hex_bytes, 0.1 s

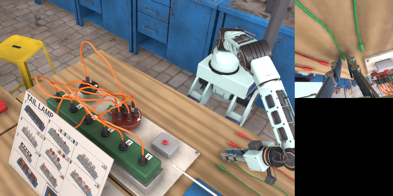R 328 878 640, -45 71 55, -77 0 -63, 18. Base. Camera 905, 2 68 73, 100 -2 0

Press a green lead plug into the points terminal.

80A7FF809800800800DED800800800
